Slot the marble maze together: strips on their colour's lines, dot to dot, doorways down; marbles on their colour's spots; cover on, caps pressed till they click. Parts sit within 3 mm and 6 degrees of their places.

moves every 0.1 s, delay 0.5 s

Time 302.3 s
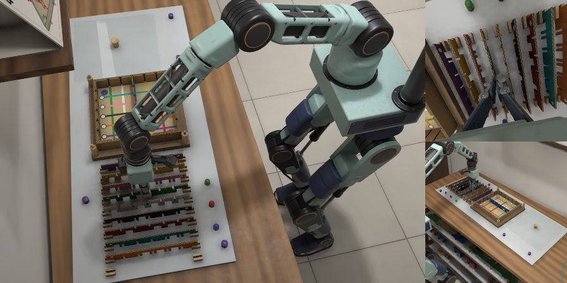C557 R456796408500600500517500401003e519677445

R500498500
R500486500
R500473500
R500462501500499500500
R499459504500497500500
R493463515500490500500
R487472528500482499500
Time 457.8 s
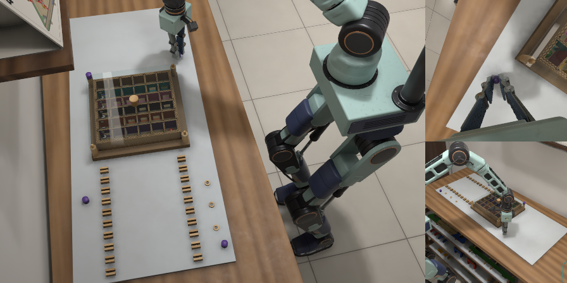C557 R473791537499600500447500415017e530658506

R493504473499490500500
R495506485499494500500
R498505494
R499502497500499500500
hold
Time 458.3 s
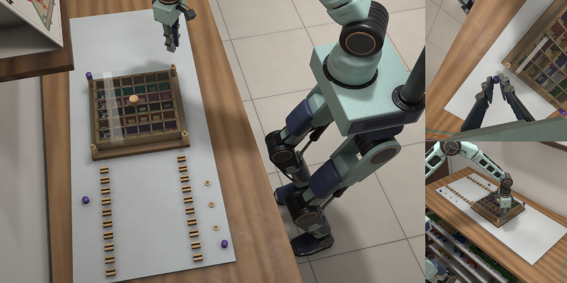C557 R470776525500600500460500408017e534651499

hold
hold
R501501500
R503502499
R504503499
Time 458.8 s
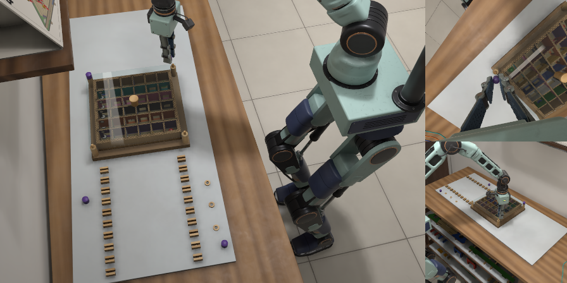C557 R468778517500600500470500405017e532651497

R504502499
R504502499
R504502499
R504503499
R502503499
R500504500
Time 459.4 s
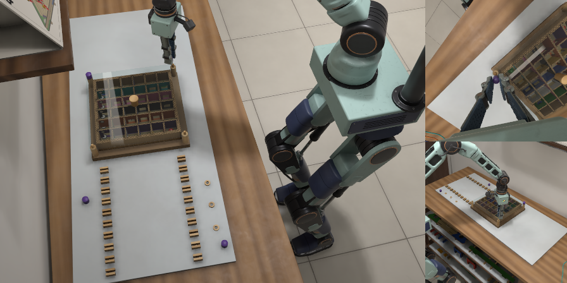C557 R469779517500600500470500405017e533651497

R500505500
R500505500
R500505500
R500505500
R500505500
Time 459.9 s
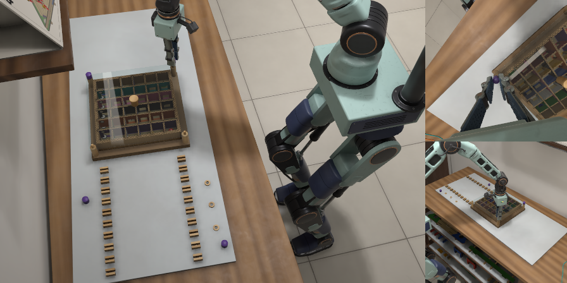C557 R471780516500600500470500405017e533651496

R500505500
R500505500
R500507500
R500509500
R501509500
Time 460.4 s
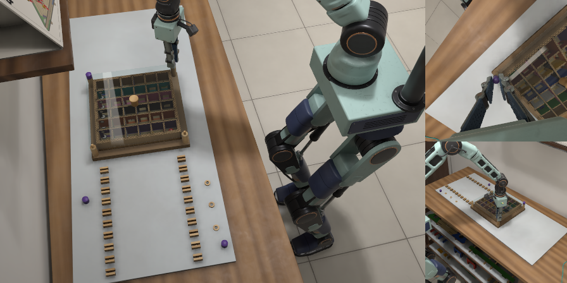C557 R470783516500600500470500405017e532652497

R500501500
hold
hold
hold
hold
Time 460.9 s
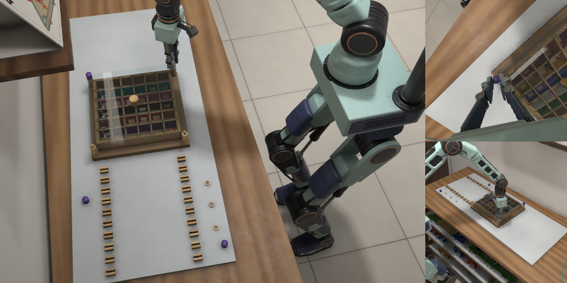C557 R470784516500600500470500405017e531653497

hold
R501501500500500500513
hold
hold
hold
hold
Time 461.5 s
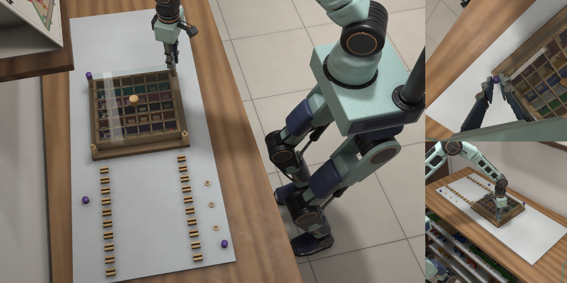C557 R470784516500600500470500405017e531653497

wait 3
R500493500
R500479499
R503472490500498500504
R508477472500493500500
R512487455500488499500
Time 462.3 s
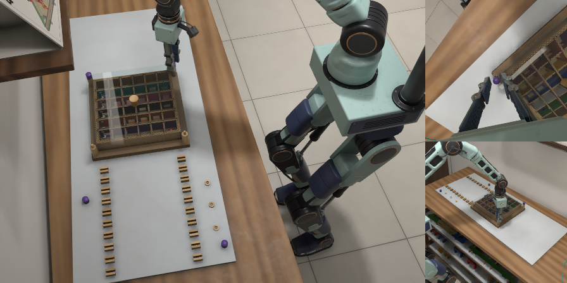C557 R471784516500600500470500405030e531653497

R515495446500486499500
R516499442500485500500
R517501439500484500500
R516500440500484499500
R516500441500485499500
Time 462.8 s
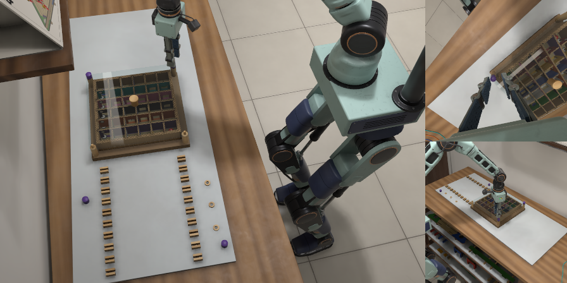C557 R472775511499600499475499403034e537646493

R516500442500485500500
R516500441499485500500
R517500440499485499500
R517500439500484499500
R517500440500484500500
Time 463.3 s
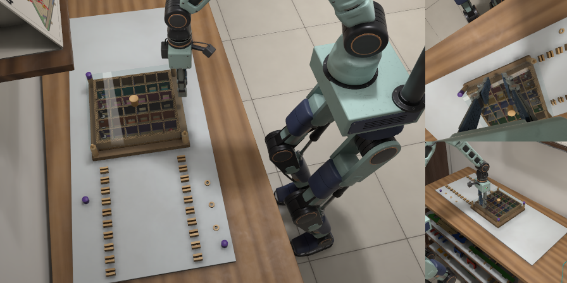C557 R480773479500600500504500400034e542640480

R517501440499485500500
R516501440499485500500
R516500440500484499500
R517499440500484500500
R516500441499485500500
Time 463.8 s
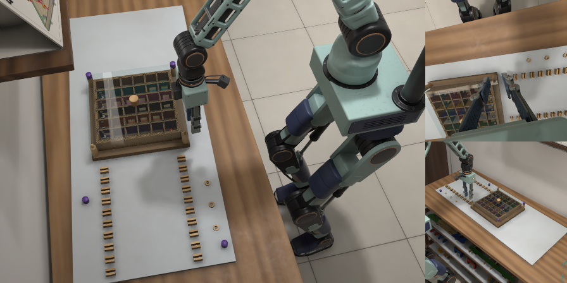C557 R489773446500600500532500405034e545638468

R516500440499485500500
R517500441499485500500
R517500442499485500500
R516501444500485500500
R513507452500487500500
